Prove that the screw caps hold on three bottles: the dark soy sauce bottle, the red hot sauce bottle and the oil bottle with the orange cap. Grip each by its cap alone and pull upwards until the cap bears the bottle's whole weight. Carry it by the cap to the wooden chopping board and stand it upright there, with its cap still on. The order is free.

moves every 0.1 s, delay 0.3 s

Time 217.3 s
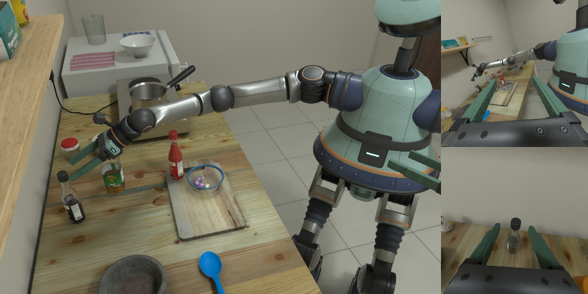C536 R393653434417546469465500594063e497634501 L592613396439507579578521559080e672655381

R494505497500500500460
R497503499500500500460
R499501500500500500460
R500500500500500500466
hold
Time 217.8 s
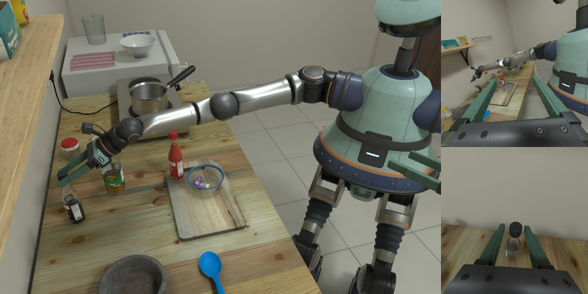C536 R386657432417546470466500594039e499631483 L592613396439507579578521559080e672655381

hold
hold
R501494501
R502487501
R504476502
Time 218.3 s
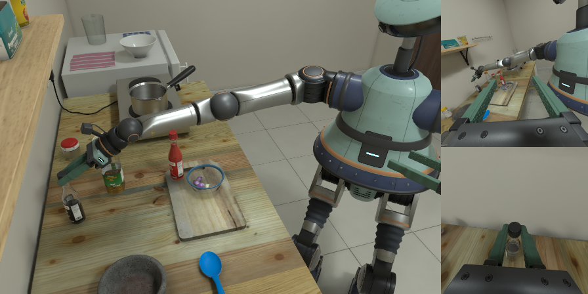C536 R386657431417546470466500594026e500630482 L592613396439507579578521559080e672655381

R506469502
R505473502
R503482501
R502491500
R501497500500500501500
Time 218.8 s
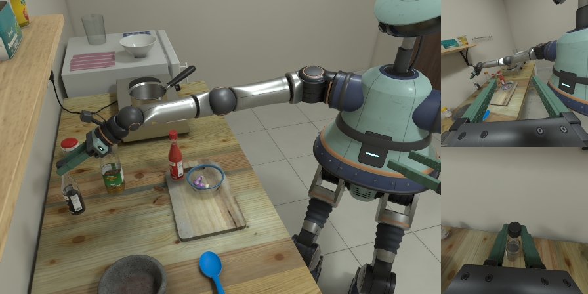C536 R388647432417546470466500594026e498629488 L592613396439507579578521559080e672655381

hold
hold
hold
R508497497
R517495493500501500500
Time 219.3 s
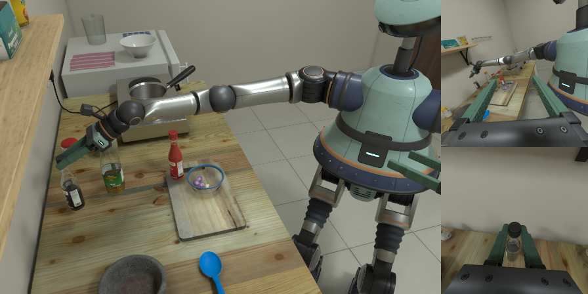C536 R388644433416546470466500594026e497628490 L592613396439507579578521559080e672655381

R531493489
R543492485500501500500
R549491484500501500500e499503522
R552491484500502500500e499498515
R553492486e500500511
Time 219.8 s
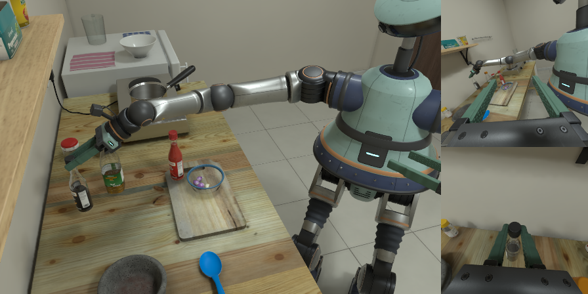C536 R398642429416546470467500594026e497630496 L592613396439507579578521559080e672655381

R553493487500501500500e500502505
R553494489500502500500e500501501
R553495491
R554496493500501500500
R555499495501501500500
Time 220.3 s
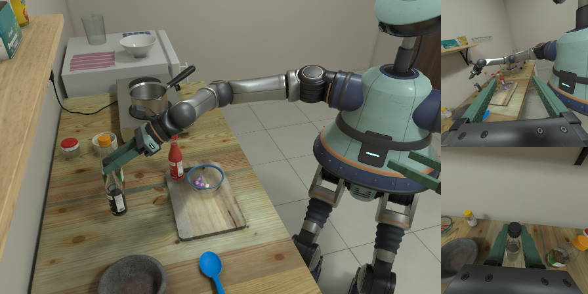C536 R427639421415546472469500595026e496631504 L592613396439507579578521559080e672655381

R555503498501502500500
R554506501
R550511504500502500500
R543516506e500498495
R531521506e499491500
